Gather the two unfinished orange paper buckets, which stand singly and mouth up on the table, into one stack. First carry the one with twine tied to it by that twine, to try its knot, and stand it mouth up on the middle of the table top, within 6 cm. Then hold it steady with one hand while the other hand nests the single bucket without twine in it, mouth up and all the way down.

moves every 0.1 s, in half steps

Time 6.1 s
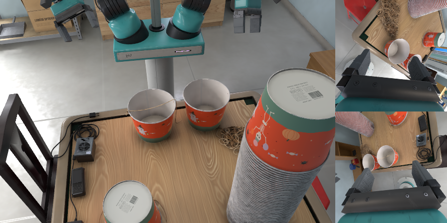C548 R426632457540574446409539486094 L566649479501584445430461440094

R500500500500500500460
R506506499502502500460
R515514499508506500460
R527526498513512499500
R535536498517520498500
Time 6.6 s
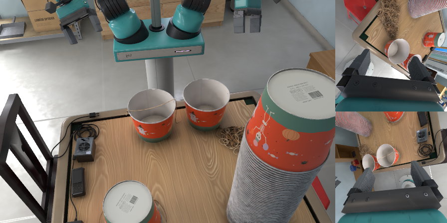C548 R430636456536578449408540495085 L566649479501584445430461440094

R544544496521524499460
R550548495520526500460
R552548495518528500460
R552550495516530500460
R553550493515530499500
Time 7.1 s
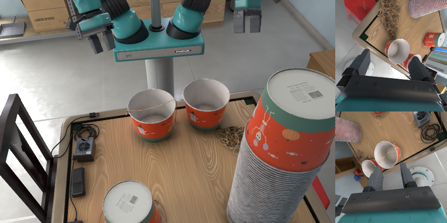C548 R444649455524586456411538526040 L566649479501584445430461440094

R554552496513530499500
R552550495509532498500
R553550493507532497500
R553548493505532497500
R555548494505532495500
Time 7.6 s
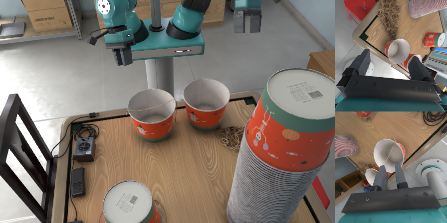C548 R457662454513589457422536551022 L566649478501584445430461440094

R555548494504530493500
R553550493500530492500
R553548493498530491500
R555548492499532487500
R555550492499532485500
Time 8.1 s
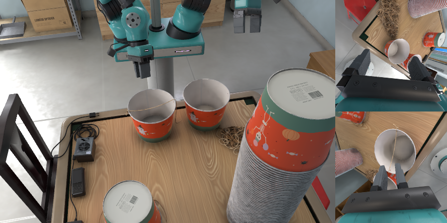C548 R473676452507589454446542573022 L566649479501584445430461440094

R555550494499530485500
R553546493498528483500
R551542493498528483500
R540536495497522485500
R530524496499514487500
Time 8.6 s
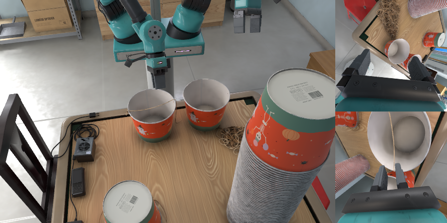C548 R486688450508587451470549582022 L566649479501584445430461440094

R515514499500508492500
hold
R500500500
hold
hold
R503510497500504498500
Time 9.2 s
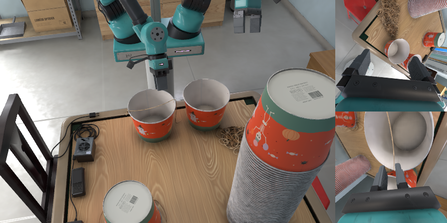C548 R487689450509587451474550583022 L566649479501584445430461440094

R506526493500506498500
R507538489501508496500
R507546487501510494500
R509546486
R507540487498502498500
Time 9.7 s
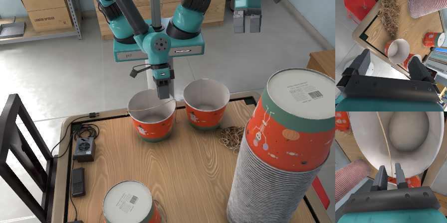C548 R489699447508587451481550585022 L566649479501584445430461440094

R503532488
R502530490500500500500
R502520492
hold
hold
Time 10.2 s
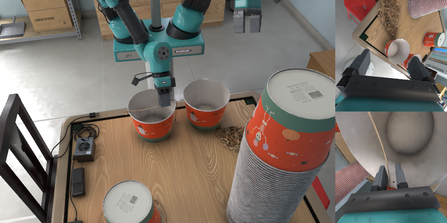C548 R490705445508587451481550585022 L566649479501584445430461440094

R500500500500500500478
hold
hold
hold
hold
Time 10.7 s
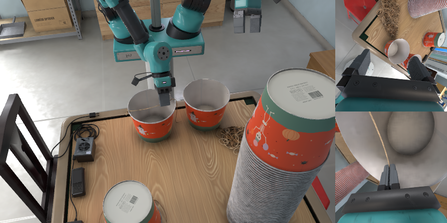C548 R490705445508587451481550585001 L566649479501584445430461440094

hold
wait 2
R482466496500498502500
R463434492497496503500
R445422488497496503500
R432426485497496503500
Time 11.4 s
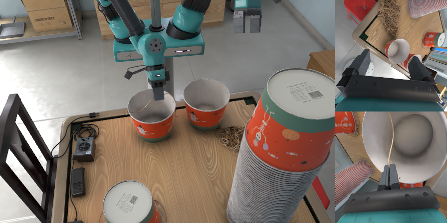C548 R483694443508586450479551583001 L566649478501584445430461440094

R420430480497496503500
R417442479499496506500
R411452478497496505500
R409460477497496503500
R413468478497496503500
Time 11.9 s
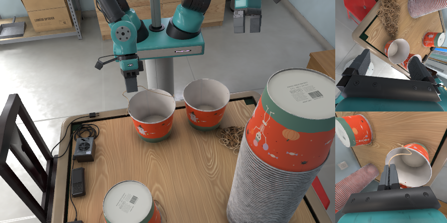C548 R459679437507585448473552581001 L566649479501584445430461440094

R420470480497494505500
R430464482497494505500
R441456487497496503500
R457450490497496503500
R470452495499496506500
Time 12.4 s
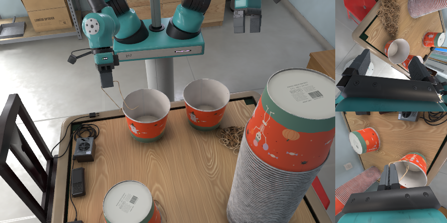C548 R443670433507584446468553578001 L566649479501584445430461440094

R488458497499496506500
R502466500497496503500
R521472505497496503500
R537478508497496505500
R553484512497496505500
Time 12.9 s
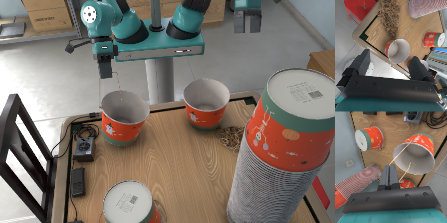C548 R444659434505583444462553575001 L566649479501584445430461440094

R562484514497496503500
R564478515497496503500
R560472514497496503500
R547462511497494503500
R531456507497494503500
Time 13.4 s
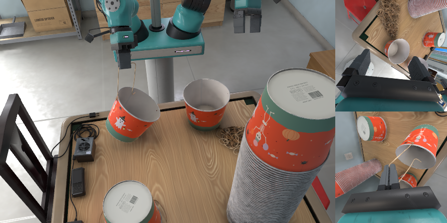C548 R459653437505582442457554573001 L566649479501584445430461440094

R515450505497494503500
R506448501497496503500
R500456500497496503500
R498468500497496503500
R498482502
